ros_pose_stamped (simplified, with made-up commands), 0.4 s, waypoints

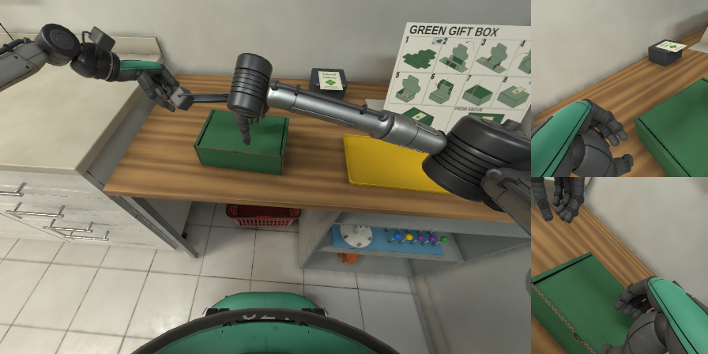R 505 46 137, 10 0 -100, 99 10 10, 48, tips 15 15 125, 21 77 125, 4 77 125, -13 79 122, -28 79 109. L 593 238 150, -11 -41 -91, -93 36 -5, 19, tips 15 -30 125, 21 -64 126, 4 -64 126, -13 -64 121, -28 -66 109. Base. Head 0 49. Camera 124 0 480, 57 0 -82, 0 -100 0
right_pose: {position: {x: 0.5054, y: 0.0463, z: 0.1370}, orientation: {x: 0.671, y: 0.740, z: 0.032, w: 0.037}}
right_gripper: {position: 0.0477}
right_thumb: {thumb_x: 0.0152, thumb_y: 0.0146, thumb_z: 0.1247}
right_index: {index_x: 0.0210, index_y: 0.0773, index_z: 0.1255}
right_middle: {middle_x: 0.0038, middle_y: 0.0772, middle_z: 0.1253}
right_ring: {ring_x: -0.0125, ring_y: 0.0788, ring_z: 0.1220}
right_little: {little_x: -0.0275, little_y: 0.0788, little_z: 0.1093}
left_pose: {position: {x: 0.5929, y: 0.2378, z: 0.1500}, orientation: {x: 0.546, y: -0.809, z: 0.143, w: 0.163}}
left_gripper: {position: 0.0187}
left_thumb: {thumb_x: 0.0150, thumb_y: -0.0302, thumb_z: 0.1245}
left_index: {index_x: 0.0208, index_y: -0.0638, index_z: 0.1257}
left_middle: {middle_x: 0.0038, middle_y: -0.0640, middle_z: 0.1258}
left_ring: {ring_x: -0.0126, ring_y: -0.0643, ring_z: 0.1214}
left_little: {little_x: -0.0276, little_y: -0.0665, little_z: 0.1094}
base: {forward: 0.0000, left: 0.0000, turn_left: 0.000}
head: {pan: -0.001, tilt: 0.850}

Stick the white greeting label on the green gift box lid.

right_pose: {position: {x: 0.5114, y: 0.0277, z: 0.1430}, orientation: {x: 0.674, y: 0.733, z: 0.062, w: 0.065}}
right_gripper: {position: 0.0382}
right_thumb: {thumb_x: 0.0153, thumb_y: 0.0229, thumb_z: 0.1237}
right_index: {index_x: 0.0210, index_y: 0.0718, index_z: 0.1250}
right_middle: {middle_x: 0.0038, middle_y: 0.0737, middle_z: 0.1253}
right_ring: {ring_x: -0.0125, ring_y: 0.0751, ring_z: 0.1220}
right_little: {little_x: -0.0275, little_y: 0.0764, little_z: 0.1094}
left_pose: {position: {x: 0.5911, y: 0.2441, z: 0.1601}, orientation: {x: 0.426, y: -0.892, z: 0.089, w: 0.119}}
left_gripper: {position: 0.0191}
left_thumb: {thumb_x: 0.0153, thumb_y: -0.0301, thumb_z: 0.1241}
left_index: {index_x: 0.0208, index_y: -0.0638, index_z: 0.1260}
left_ring: {ring_x: -0.0127, ring_y: -0.0643, ring_z: 0.1215}
left_little: {little_x: -0.0276, little_y: -0.0671, little_z: 0.1094}
base: {forward: 0.0000, left: -0.0001, turn_left: 0.000}
